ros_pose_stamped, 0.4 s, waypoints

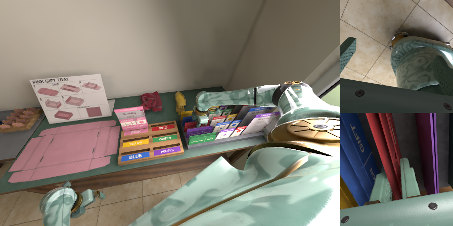R 377 -406 859, 0 0 -100, -93 37 0, 13. L 346 264 736, 0 0 -100, 0 -100 0, 110. Base. Head -32 48. Camera 113 -42 1434, 57 -35 -74, -53 -85 0
right_pose: {position: {x: 0.3766, y: -0.4063, z: 0.8591}, orientation: {x: 0.561, y: -0.828, z: 0.001, w: 0.000}}
right_gripper: {position: 0.0129}
left_pose: {position: {x: 0.3459, y: 0.2638, z: 0.7357}, orientation: {x: -1.000, y: 0.000, z: 0.000, w: 0.000}}
left_gripper: {position: 0.1100}
base: {forward: 0.0000, left: 0.0000, turn_left: 0.000}
head: {pan: -0.559, tilt: 0.837}

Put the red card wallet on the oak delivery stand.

right_pose: {position: {x: 0.3768, y: -0.4063, z: 0.8668}, orientation: {x: 0.561, y: -0.828, z: 0.001, w: 0.000}}
right_gripper: {position: 0.0100}
base: {forward: -0.0001, left: -0.0001, turn_left: 0.000}
